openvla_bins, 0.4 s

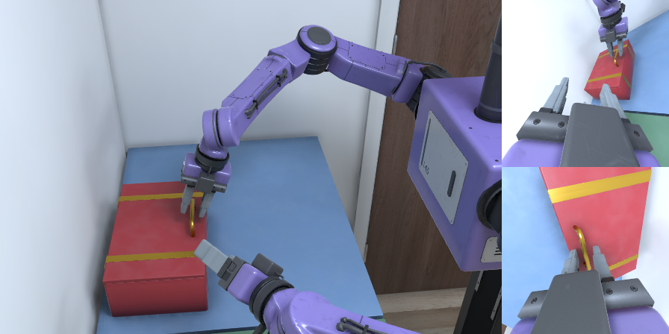R -124 88 1174, -32 79 53, -95 -23 -22, 30. L -53 148 876, -60 -32 73, 58 46 68, 62. Base. Camera 890, -2 -82 -57

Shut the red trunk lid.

147 101 111 128 128 128 130 128 128 128 128 128 128 168 128 128 128
